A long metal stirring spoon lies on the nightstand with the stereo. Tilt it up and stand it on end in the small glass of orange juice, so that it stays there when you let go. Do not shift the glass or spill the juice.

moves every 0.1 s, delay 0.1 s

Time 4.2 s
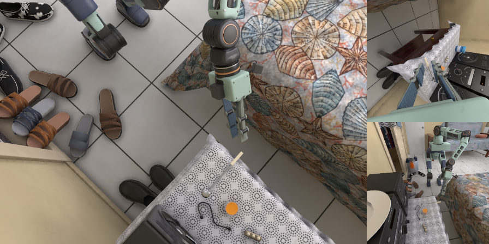C580 R538702277524562425549426455025e517617406

R508524479
R507520482500500500500
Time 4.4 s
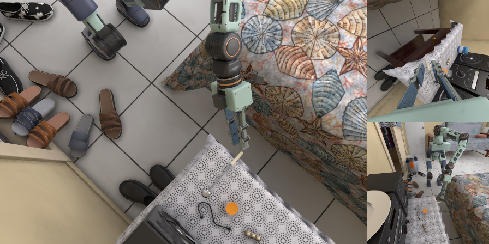C580 R540708272524562425549426455025e514621400

R505514487
R503508490
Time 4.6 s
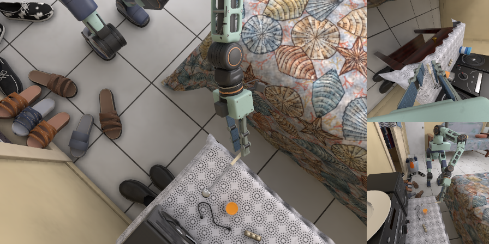C580 R541711269523562425549426454025e513623396

R502504494
R501503496
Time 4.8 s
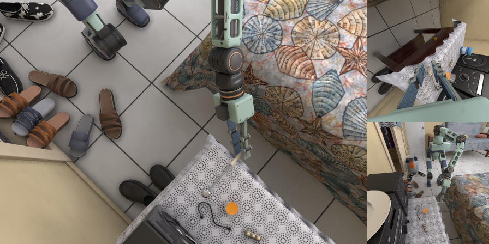C580 R541712267523562425549426455025e512623394

hold
hold
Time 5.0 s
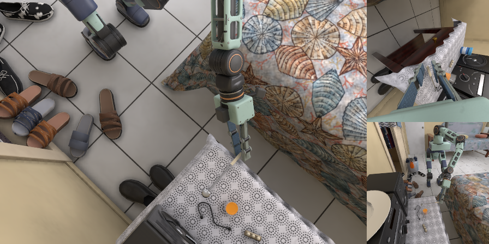C580 R542713267523562425549426455025e512624393

hold
R500500500500500500475
hold
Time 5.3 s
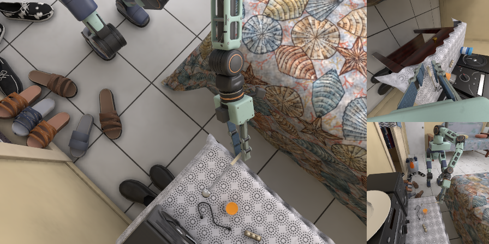C580 R542713267524562425549426455025e512624393

hold
hold
